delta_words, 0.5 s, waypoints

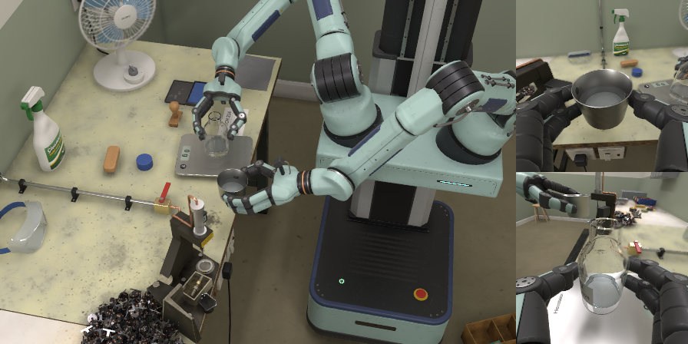R -130 1372 1429, -11 32 -94, -99 1 12, 61, tips 0 -41 176, 15 42 177, -15 43 177. L -69 1326 1174, -93 31 19, 20 1 98, 65, tips 0 46 176, 15 -44 178, -15 -40 178. Camera 1476, -1 73 68, 100 1 0

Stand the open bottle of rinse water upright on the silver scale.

R down 16 tipaway 0 close 14t500536488i500470492m500471493 L up 1 tipaway 0 close 15t500463489i500531493m500530492
